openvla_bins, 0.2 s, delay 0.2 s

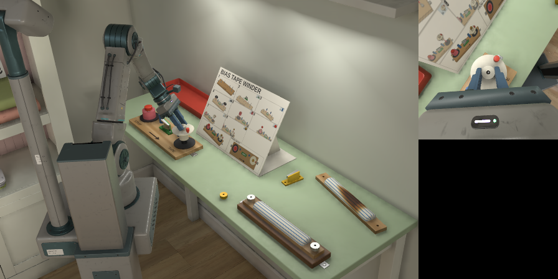R -109 -57 2068, 55 78 30, -31 52 -80, 29. Base. Camera 1141, -6 -85 -53

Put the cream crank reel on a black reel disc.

128 132 131 128 128 128 43 128 128 128
